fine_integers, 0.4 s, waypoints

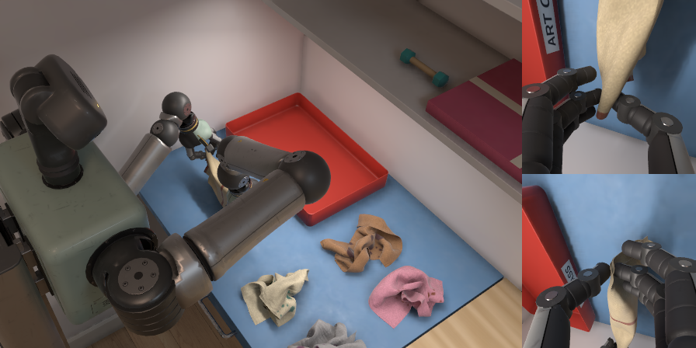R 512 86 114, 34 15 -93, -94 9 -33, 0, tips 0 -7 143, 23 22 147, 0 11 144, -23 22 146. L 528 334 113, 34 -1 -94, -94 7 -34, 0, tips 0 6 142, 23 -22 147, 0 -12 144, -23 -21 146. Base. Camera -92 -763 1349, 41 55 -73, 81 -59 1
51173,8624,11431,-18959,20323,-1741,0,0,-685,14309,2303,2209,14674,0,1057,14396,-2303,2203,14601,52815,33439,11268,-19603,20955,-3528,0,0,611,14212,2303,-2166,14674,0,-1153,14395,-2303,-2144,14586,0,0,0

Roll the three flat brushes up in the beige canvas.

53657,10800,11540,-18696,19859,-1981,0,0,93,13947,2303,2197,14680,0,120,14032,-2303,2190,14606,55155,35542,11421,-19398,20721,-3989,0,0,-24,13910,2303,-2148,14675,0,-389,14091,-2303,-2091,14525,-1,2,-4
